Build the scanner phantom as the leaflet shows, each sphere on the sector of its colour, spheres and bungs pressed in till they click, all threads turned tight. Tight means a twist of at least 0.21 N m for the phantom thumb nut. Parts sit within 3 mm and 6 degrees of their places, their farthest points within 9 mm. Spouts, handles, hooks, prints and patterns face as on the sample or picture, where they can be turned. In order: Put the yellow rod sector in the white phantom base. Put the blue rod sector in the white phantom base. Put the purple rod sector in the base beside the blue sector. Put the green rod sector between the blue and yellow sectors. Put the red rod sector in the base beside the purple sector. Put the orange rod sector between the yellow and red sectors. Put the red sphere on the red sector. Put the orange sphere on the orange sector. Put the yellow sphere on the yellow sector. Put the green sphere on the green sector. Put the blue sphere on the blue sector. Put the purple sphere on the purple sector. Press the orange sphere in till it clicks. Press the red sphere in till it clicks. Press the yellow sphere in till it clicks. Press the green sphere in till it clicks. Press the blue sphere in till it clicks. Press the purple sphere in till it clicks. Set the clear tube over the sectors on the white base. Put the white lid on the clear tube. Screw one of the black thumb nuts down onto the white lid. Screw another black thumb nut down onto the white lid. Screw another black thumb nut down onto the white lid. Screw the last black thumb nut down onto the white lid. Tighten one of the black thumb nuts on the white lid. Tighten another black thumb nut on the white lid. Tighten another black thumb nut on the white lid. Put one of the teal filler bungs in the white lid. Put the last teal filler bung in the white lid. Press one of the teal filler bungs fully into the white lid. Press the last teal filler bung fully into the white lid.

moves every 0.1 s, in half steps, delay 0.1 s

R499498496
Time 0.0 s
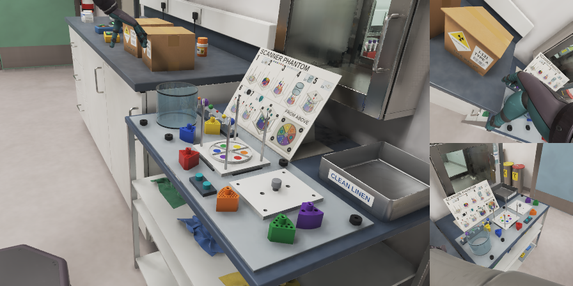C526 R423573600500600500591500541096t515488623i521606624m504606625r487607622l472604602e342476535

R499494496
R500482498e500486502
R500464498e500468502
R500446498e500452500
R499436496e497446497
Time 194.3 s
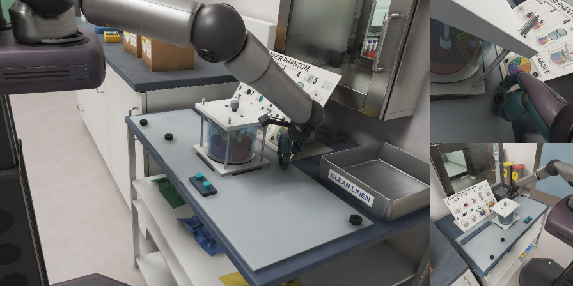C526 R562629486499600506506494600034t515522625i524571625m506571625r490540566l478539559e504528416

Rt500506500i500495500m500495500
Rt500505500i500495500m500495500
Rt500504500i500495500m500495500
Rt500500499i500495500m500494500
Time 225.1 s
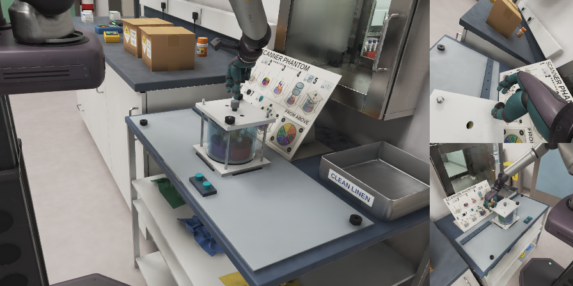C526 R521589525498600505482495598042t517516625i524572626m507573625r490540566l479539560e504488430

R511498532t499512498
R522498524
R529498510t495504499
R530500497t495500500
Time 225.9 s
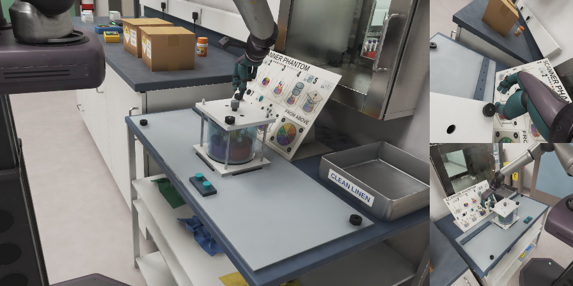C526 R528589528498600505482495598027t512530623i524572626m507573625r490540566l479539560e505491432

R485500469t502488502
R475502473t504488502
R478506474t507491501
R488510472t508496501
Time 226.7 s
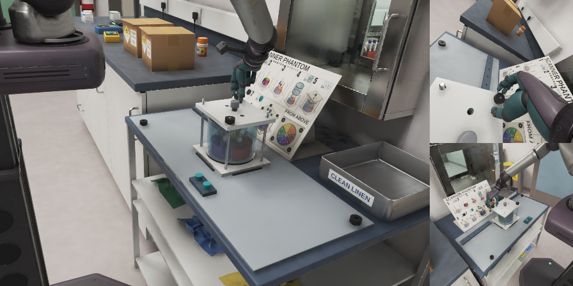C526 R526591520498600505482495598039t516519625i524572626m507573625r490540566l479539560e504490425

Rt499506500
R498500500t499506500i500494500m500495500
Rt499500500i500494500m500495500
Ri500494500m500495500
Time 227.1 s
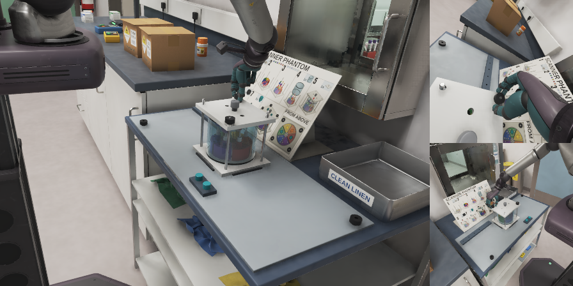C526 R526591520498600505482495598027t515524625i524565626m507566625r490540566l479539560e504490425

Rm500497500
Rt501510498i499496498m499497498r500500499l500500499
Rt502520495i498492497m499493497r500500497l500500498
Rt503529491i498487495m499489495l500500497
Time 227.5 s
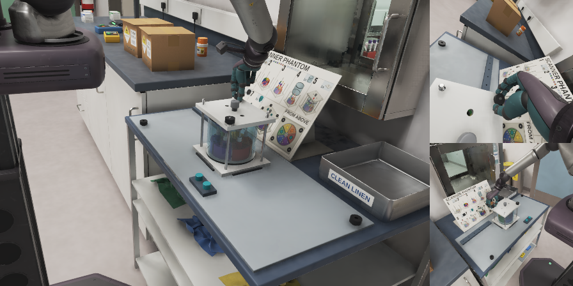C526 R526591520498600505481495598021t515528624i524562625m506564625r490540565l479539559e504490425

Rt503527490i498486495m500487495r500500497
Rt502524492r500500497l501500497
Rt501518494i497489496m500490496r500500497
Rr500500497l501501498
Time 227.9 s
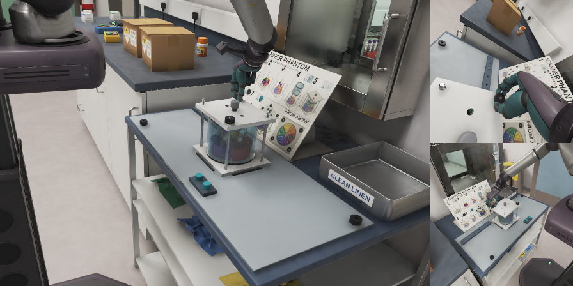C526 R526591520498600505482495598019t515529624i524562625m507564625r491540561l479539555e504490425

Rr500500497l500500498
Rl500500498
hold
Rr499501498l500501498
R500498498500504500500
R498498498500522500500
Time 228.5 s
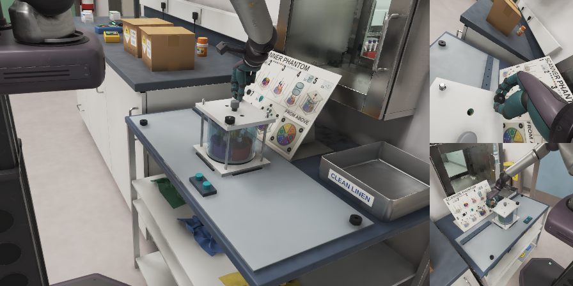C526 R526591520498600505482495598019t515529624i523562625m506564625r490540557l479540552e504490425

R498498498500544500500r500502499l500501499
R496498499500558500500
R496498499500560500500
R498498498502542500500t502520494r500502500
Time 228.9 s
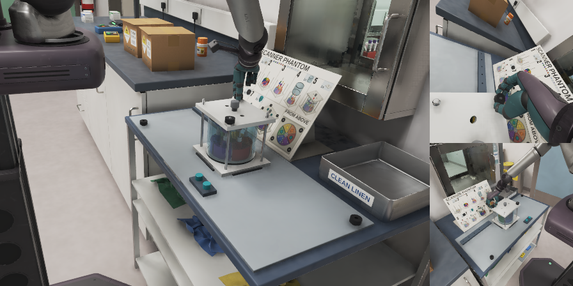C526 R526591520499600505512495599019t514529624i523562625m506564625r490542556l478541551e502481429

R498498498m499489496
Rt503519494i499489497m499490496
hold
hold
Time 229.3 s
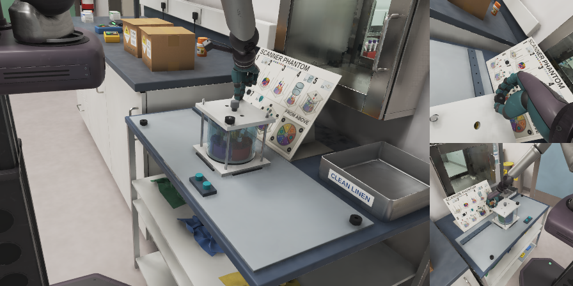C526 R526591520500600506521494598019t514529624i524561625m505564625r490543556l478541551e501479430

R496498499500522500500
R496500499500544500500
R496500501498560500500
R496498499498560500500t504522493i497489496m500489495
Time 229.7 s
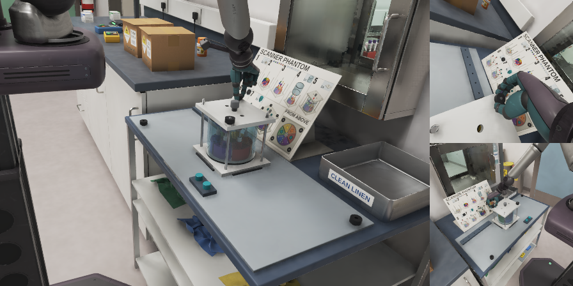C526 R526591520501600506541494591018t513529624i525561625m505564625r490543556l478541551e498472439

R498498498500542498500t505525491i497487495m500487494
R498498498500522498500t506527490i497486494m500486494
hold
Rt505524492i497488496m500488495
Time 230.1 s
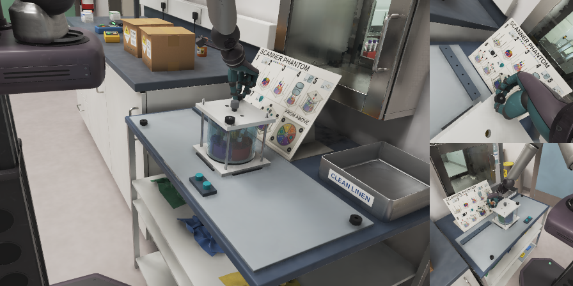C526 R526591520503600505558495582018t514529624i524561625m505563625r490543556l478541551e495467448

Rt504518495i498490497m500490496
R498498498500502500500
R496498499500522500500i498489496
R496500499500544500500t505522492i498488495m500489495
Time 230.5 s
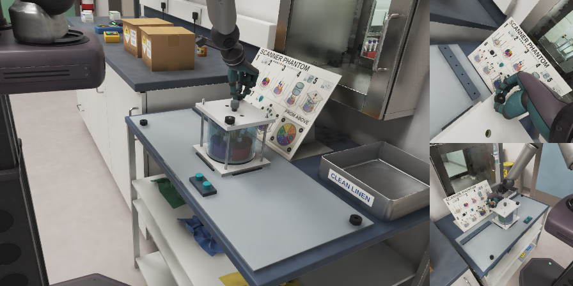C526 R526591520503600505561495579019t514529624i524561625m505564625r490543556l478541551e494466450

R496500499500558500500t504520494i498488496e458472595
R496498499500560500500t505523492i497487495m500488495
R498498498500542500500t506526491i497486495m500486494
R498498498500522500500t506527490
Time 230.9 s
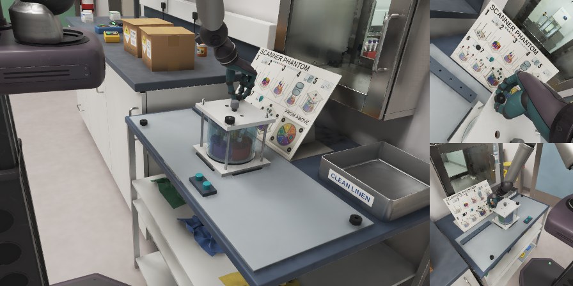C526 R526591520504600504583495556018t514529624i524561625m505564625r490543556l478541551e487461465

hold
hold
hold
R496498499500522500500i497485494
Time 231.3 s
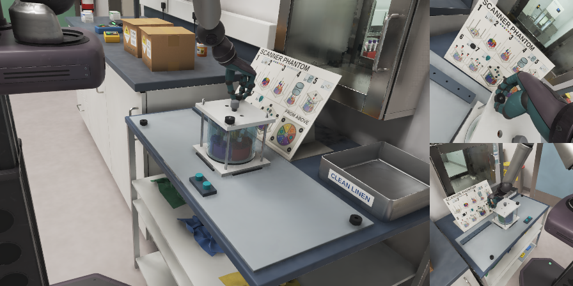C526 R526591520504600504585495553018t514530624i525561625m505564625r490543556l478541551e486461467

R496498499500544500500
R496498501500560498500
R496498501500560498500
R496498499500544500500
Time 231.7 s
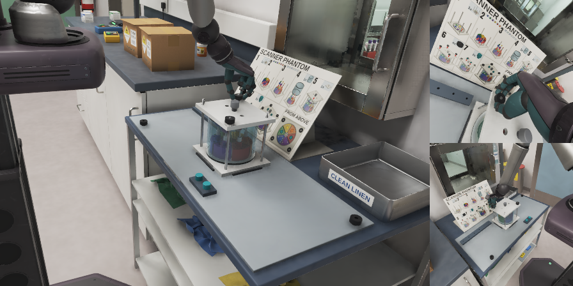C526 R526591520505600503597494525018t514530624i525561625m506564625r490543556l478541551e478460479

hold
R498498498
Rt508526490i496485494m500485493
hold
